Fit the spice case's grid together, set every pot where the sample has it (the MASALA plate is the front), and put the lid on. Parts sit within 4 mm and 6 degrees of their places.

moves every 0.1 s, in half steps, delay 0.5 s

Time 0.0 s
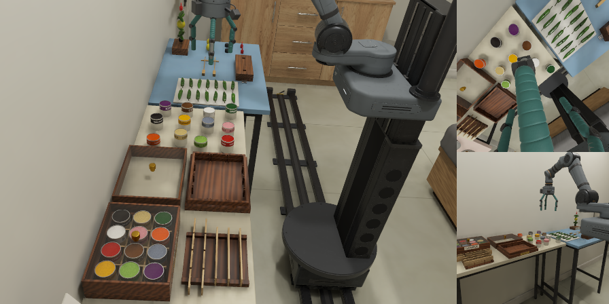C538 R494629553500600499499501600128e551540546

hold
B500503500
B500512500
B500525499
B500537499
B500547499
B500555499
B500560499
B500563499
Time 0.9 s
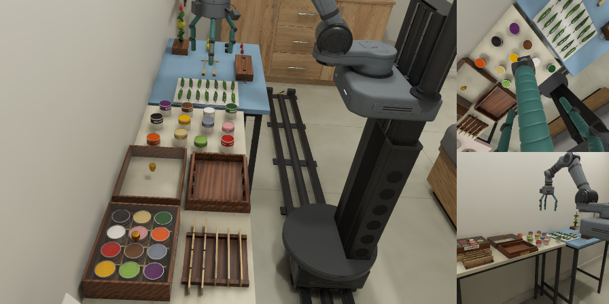C538 R494629551500600499499501600128e551540544

B500564498
B500562498
B499558499
B499551499
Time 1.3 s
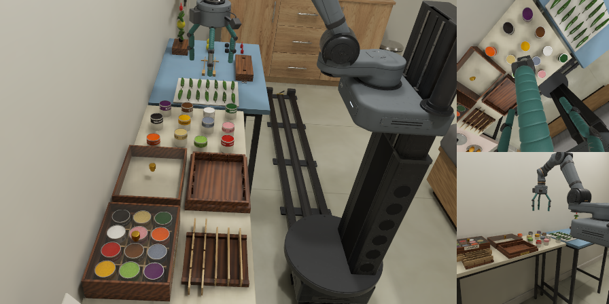C538 R494629529500600499499501600128e551540525

B500542499
B500531499
B500519500
B500507500
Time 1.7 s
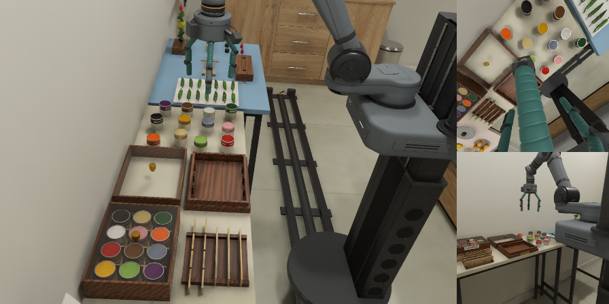C538 R494629501500600499500501600128e551540498

hold
hold
hold
hold
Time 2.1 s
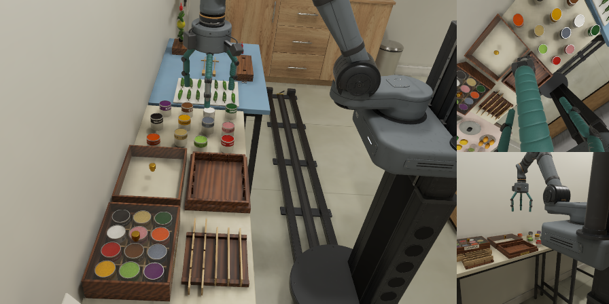C538 R494629485500600500500500600128e552540479

hold
hold
hold
R500504500
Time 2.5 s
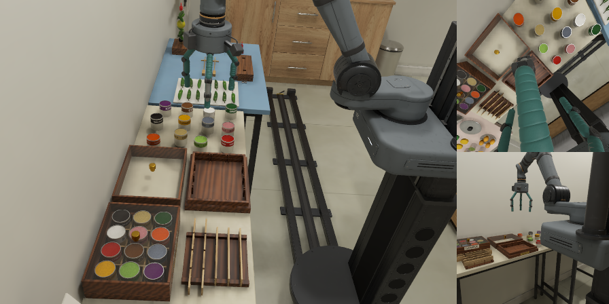C538 R494629485500600499500501600128e552540477

R500516500e500516500
R500532500e500534500
R500546500e500544500
R500554500e498544500
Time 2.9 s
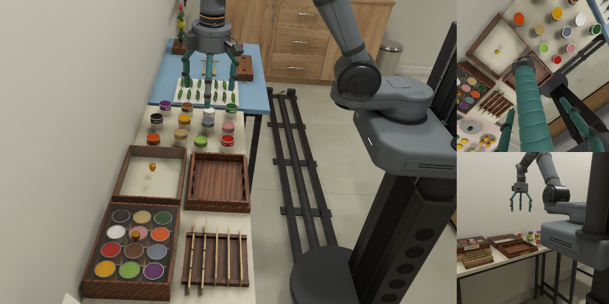C538 R494629485500600499500501600128e552540477

R500550500e498542500
R500540500e500540500
R500536498e502540500
R500534500e502540500
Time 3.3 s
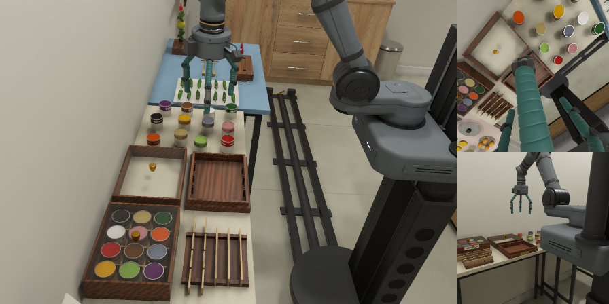C538 R494634484500600499500501600128e551544477

R500524500e502536500
R500510500
hold
hold
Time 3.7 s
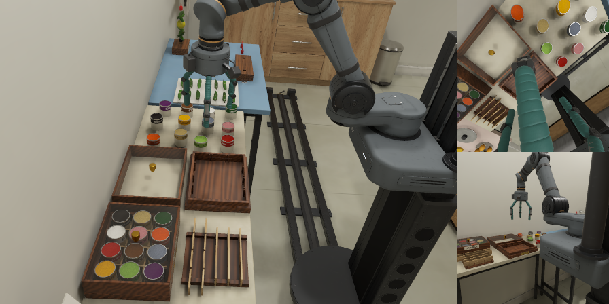C538 R495645484500600499500501600128e551553477

hold
hold
R498500476500504500460
R498500448500508500460
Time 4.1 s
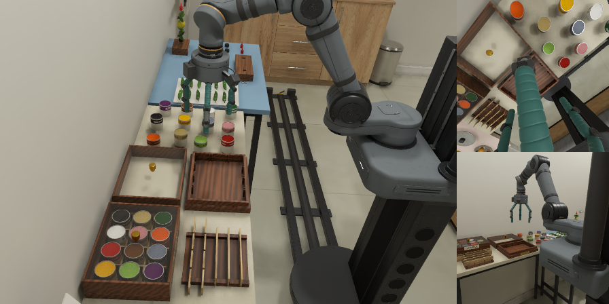C538 R494649484500600499500501600128e552560477

R498500418500510500460
R496500400500512500460
R496500392500516500460
R496500388500516500460
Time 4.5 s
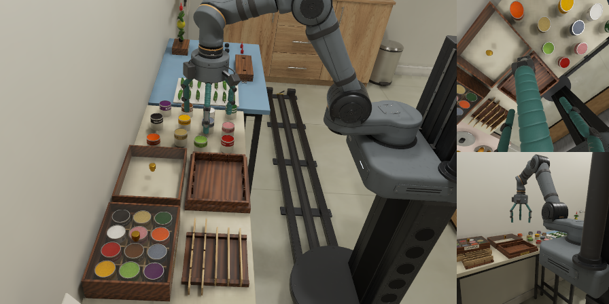C538 R494649484500600499501501600128e552560477

R498502388500514500460
R496500390500514502460
R496500390500516502460
R496502390500516502460
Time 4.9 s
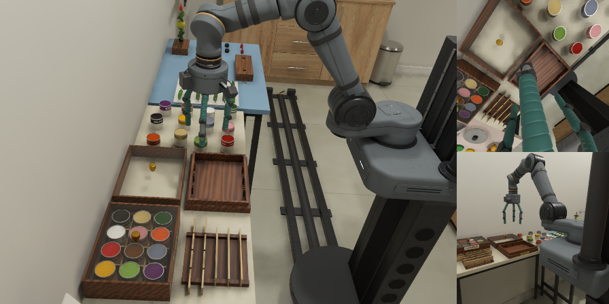C538 R494649465501600499509501600102e551560469

R496508390498516500460
R496516392498514500500
R496532398500514502500
R496550404500516502500
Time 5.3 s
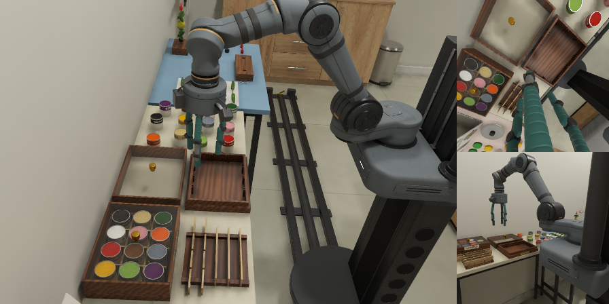C538 R493649441500600500521500598066e550563455

R496570418498516502500
R496586438498514502500
R494594462498514502500
R496592478498514502500
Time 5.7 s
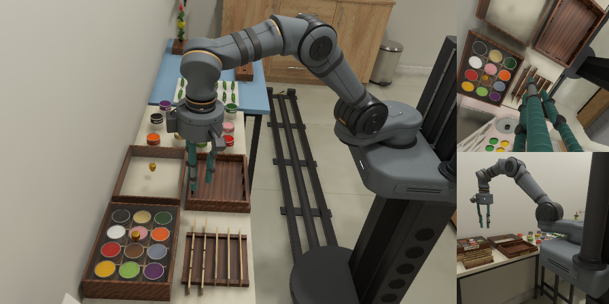C538 R492652417501600500532500595030e547570441

R496572492498510502500
R498548498498506502500
R498524502
hold
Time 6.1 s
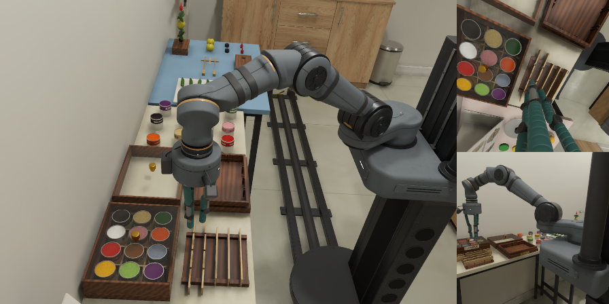C538 R492668401501600501543499590022e543580428

hold
hold
hold
R496516502
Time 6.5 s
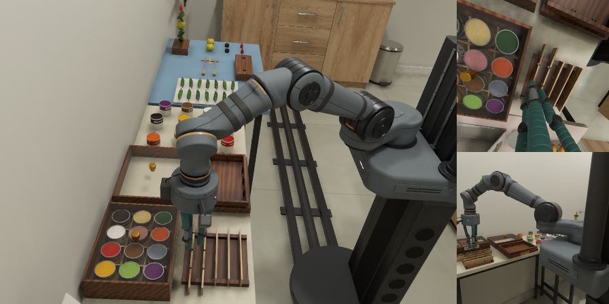C538 R491682399500600500549500587022e541587425

R494534504500498498500
R494544504
R496544502
R498534500
R500524500
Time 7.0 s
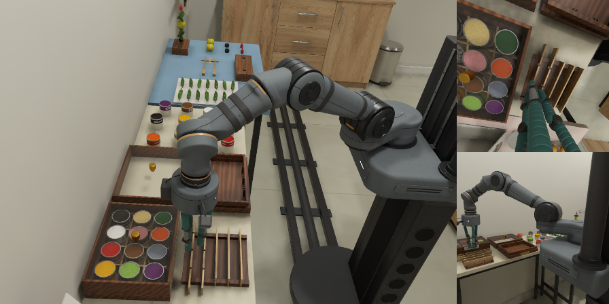C538 R491682399500600500549500587022e541587425

R500512500
hold
R500500500
hold
